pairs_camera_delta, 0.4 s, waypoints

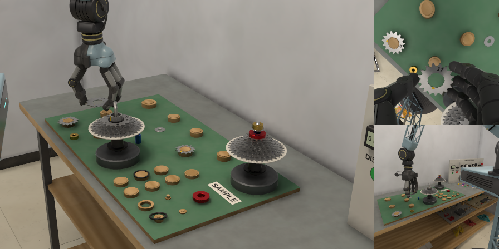R -265 -76 1595, 2 91 42, 98 6 -17, 67, tips 0 -47 176, 30 32 178, 0 44 178, -30 33 178. Camera 740, 1 -91 -42

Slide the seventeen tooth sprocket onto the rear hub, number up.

position x=+37 y=-39 z=-98 rotation rx=-0.4 ry=+15.5 rz=+7.7 grip=-15 thumb thumb_x=+0 thumb_y=+4 thumb_z=-1 index index_x=+0 index_y=-2 index_z=+0 middle middle_x=+0 middle_y=-1 middle_z=-1 ring ring_x=+0 ring_y=-3 ring_z=+0
